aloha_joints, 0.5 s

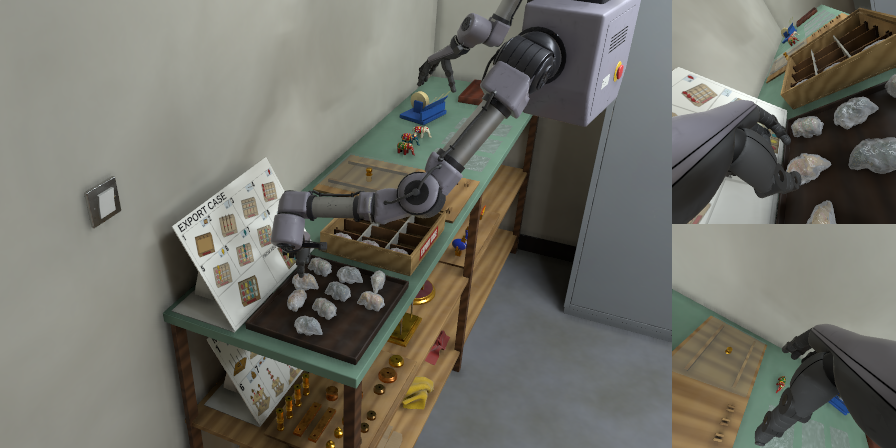R joints -47 140 122 8 -28 133, 507 -299 345, 0 0 -100, 100 0 0, 96, tips 15 -12 123, 26 105 124, 5 106 125, -16 106 122, -40 102 103. L joints 17 35 59 79 -74 -86, 469 453 76, 7 -11 -99, -53 84 -12, 24, tips 15 -19 124, 23 -74 125, 5 -44 74, -11 -40 66, -27 -38 60. Torso joints 670. Base. Camera -467 1587 1081, 51 -69 -51, -81 -59 0
[0.301, 0.614, 1.021, 1.371, -1.285, -1.499, 0.25, 0.015, -0.019, 0.124, 0.023, -0.074, 0.125, 0.005, -0.044, 0.074, -0.011, -0.040, 0.066, -0.027, -0.038, 0.060, -0.827, 2.444, 2.123, 0.136, -0.481, 2.326, 1.00, 0.015, -0.012, 0.123, 0.026, 0.105, 0.124, 0.005, 0.106, 0.125, -0.016, 0.106, 0.122, -0.040, 0.102, 0.103, 0.670, 0.000, 0.000, 0.000]

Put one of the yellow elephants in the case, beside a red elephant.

[0.395, 0.566, 0.797, 1.343, -1.266, -1.650, 0.20, 0.015, -0.024, 0.124, 0.023, -0.070, 0.125, 0.005, -0.044, 0.073, -0.011, -0.040, 0.066, -0.027, -0.038, 0.059, -0.827, 2.444, 2.123, 0.136, -0.481, 2.326, 1.00, 0.015, -0.012, 0.123, 0.026, 0.105, 0.124, 0.005, 0.106, 0.125, -0.016, 0.106, 0.122, -0.040, 0.102, 0.103, 0.670, 0.000, 0.000, 0.000]
